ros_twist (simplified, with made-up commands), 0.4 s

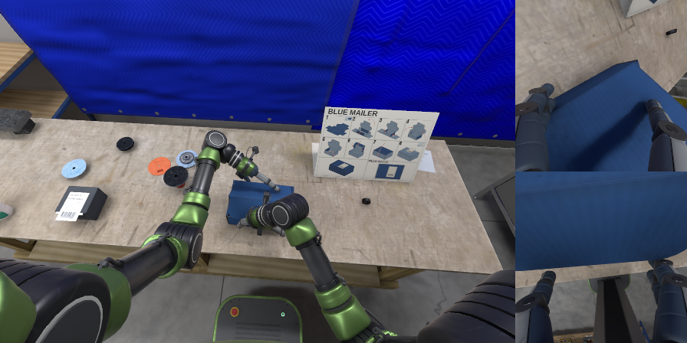R 373 5 1017, 10 -1 -99, -8 -100 0, 126, tips 0 -75 145, 12 74 147, -12 74 147. L 552 9 1012, -2 -51 -86, -55 -72 43, 126, tips 0 75 145, 12 -74 146, -12 -74 147. Base. Head 3 57. Camera 103 4 1792, 54 3 -84, 5 -100 0

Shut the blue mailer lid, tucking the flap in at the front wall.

right_twist: {linear: {x: 0.032, y: 0.019, z: -0.014}, angular: {x: -0.02, y: -0.09, z: 0.00}}
right_gripper: {position: 0.126}
right_thumb: {thumb_x: 0.000, thumb_y: 0.000, thumb_z: 0.000}
right_index: {index_x: 0.000, index_y: 0.000, index_z: 0.000}
right_middle: {middle_x: 0.000, middle_y: 0.000, middle_z: 0.000}
left_twist: {linear: {x: 0.000, y: 0.000, z: 0.001}, angular: {x: 0.00, y: 0.00, z: 0.00}}
left_gripper: {position: 0.126}
left_thumb: {thumb_x: 0.000, thumb_y: 0.000, thumb_z: 0.000}
left_index: {index_x: 0.000, index_y: 0.000, index_z: 0.000}
left_middle: {middle_x: 0.000, middle_y: 0.000, middle_z: 0.000}
cmd_vel: {linear: {x: 0.000, y: 0.000}, angular: {z: 0.000}}
head: {pan: 0.00, tilt: 0.00}
